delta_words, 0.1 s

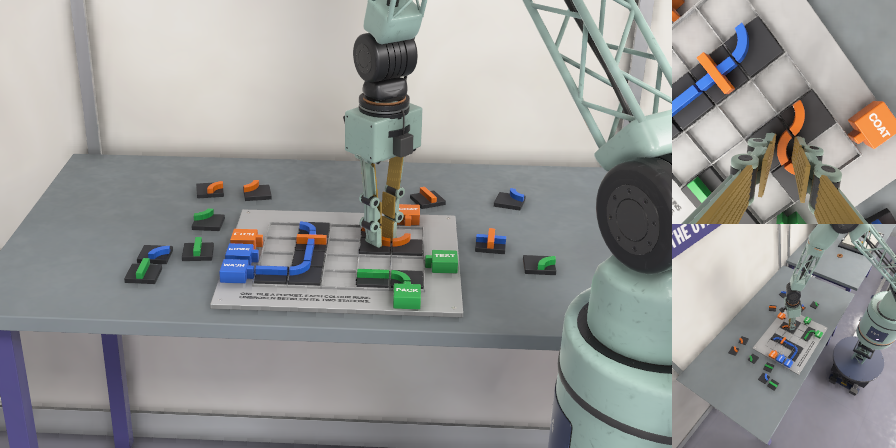R 84 880 1712, 0 100 0, 75 0 66, 26. Base. Camera 926, 0 45 89, 100 0 0

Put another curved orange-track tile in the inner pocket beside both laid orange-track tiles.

R right 0 tipaway 0 open 6 B500500500
